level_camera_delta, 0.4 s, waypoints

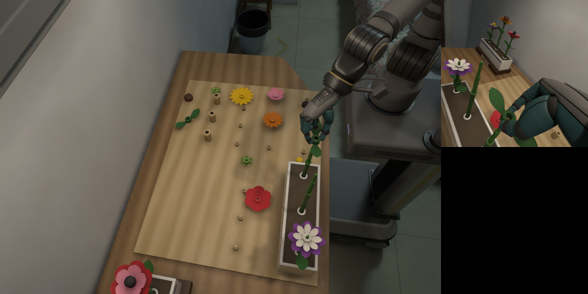R 172 603 393, 9 94 -32, -96 -1 -29, 7, tips 14 24 105, 13 52 106, 6 37 56. Base. Camera 878, -6 85 53, 100 7 0

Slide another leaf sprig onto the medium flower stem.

R496537498506500482493t501505499i501495498m500500500 B500500500
